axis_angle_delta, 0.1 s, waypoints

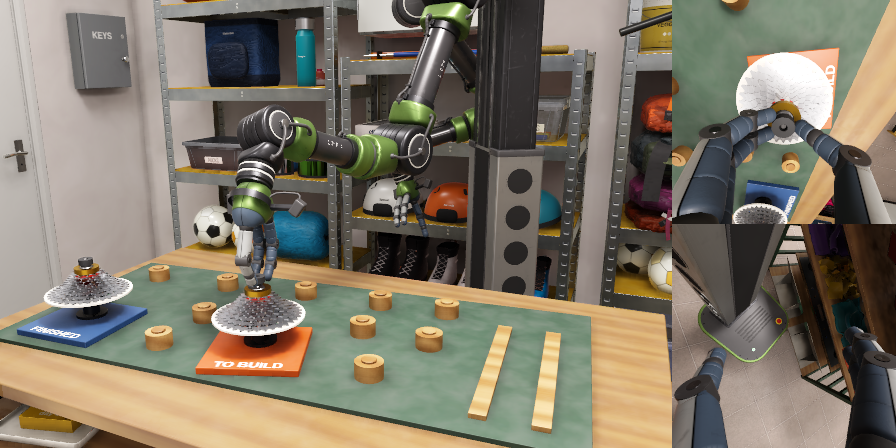R 92 -143 909, -4 56 -82, 63 65 42, 126, tips 0 -75 146, 12 74 147, -12 74 147. L 498 612 1037, 0 -1 -100, 33 94 -1, 20, tips 0 20 145, 12 -17 146, -12 -17 146. Base. Camera 427 1541 1352, -6 -97 -24, -100 7 -2

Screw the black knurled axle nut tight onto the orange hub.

right position: 0.0 0.0 -0.1; rotation: 0.97 0.23 0.01 0.1; index: 0.0 0.0 0.0; middle: 0.0 0.0 0.0
left position: 0.0 0.1 0.0; rotation: 0.02 0.00 1.00 33.6; gripper: 2.2; thumb: 0.0 0.0 -0.1; index: 0.0 -0.2 0.0; middle: 0.0 -0.1 0.0
base: 0.0 0.0 0.0
